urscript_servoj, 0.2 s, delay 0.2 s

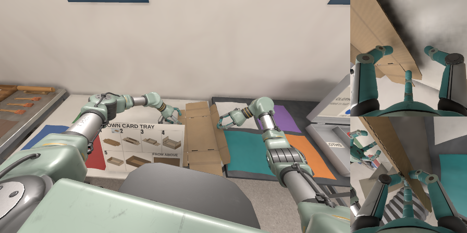R joints 48 20 -23 55 119 -126 -171, 558 -164 917, -17 67 -72, -71 -60 -38, 0, tips 0 -7 146, 7 5 146, -6 1 146. L joints 69 28 -102 58 138 -48 -59, 606 107 852, 12 -60 -79, -15 78 -61, 76, tips 0 46 147, 40 -23 147, -40 -23 147. Torso joints 473. Base. Head 12 50. Camera 103 16 1504, 63 13 -77, 21 -98 0
servoj([0.8295, 0.3549, -0.3932, 0.9536, 2.0693, -2.1988, -2.9924]) # right
rq_move(255) # right
set_thumb([0.000, -0.007, 0.146]) # right
set_index([0.007, 0.005, 0.146]) # right
set_middle([-0.006, 0.001, 0.146]) # right
servoj([1.2116, 0.4826, -1.7800, 1.0179, 2.4100, -0.8390, -1.0277]) # left
rq_move(118) # left
set_thumb([0.000, 0.046, 0.147]) # left
set_index([0.040, -0.023, 0.147]) # left
set_middle([-0.040, -0.023, 0.147]) # left
set_torso([0.473])
set_base([0.000, 0.000, 0.0000])
set_head([0.2077, 0.8726])

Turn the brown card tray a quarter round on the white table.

servoj([0.8145, 0.3062, -0.2794, 0.9129, 2.0257, -2.2758, -2.9929]) # right
rq_move(191) # right
set_thumb([0.000, 0.018, 0.128]) # right
set_index([-0.023, -0.018, 0.117]) # right
set_middle([0.026, -0.015, 0.117]) # right
servoj([1.1956, 0.4145, -1.7759, 0.9570, 2.4007, -0.8283, -1.0220]) # left
set_thumb([0.000, 0.047, 0.146]) # left
set_middle([-0.040, -0.023, 0.146]) # left
set_base([0.000, 0.000, -0.0004])
set_head([0.2062, 0.8723])
